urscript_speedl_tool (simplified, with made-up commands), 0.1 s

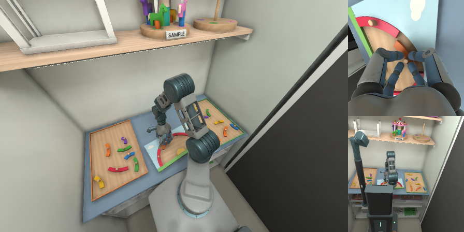R -60 743 448, 12 95 -28, 35 22 91, 22, tips 0 -21 157, 21 0 157, 0 19 155, -20 0 157. Base. Camera 783, 0 73 69, 100 0 0

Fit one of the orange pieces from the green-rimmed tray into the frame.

speedl(in_tool([-0.001, -0.003, -0.009, 0.00, 0.00, 0.00]), a=5)
rq_move(205)
set_thumb([0.000, 0.000, 0.000])
set_index([0.000, 0.000, 0.000])
set_middle([0.000, 0.013, 0.005])
set_ring([0.000, 0.000, 0.000])
set_base([0.000, 0.000, 0.00])
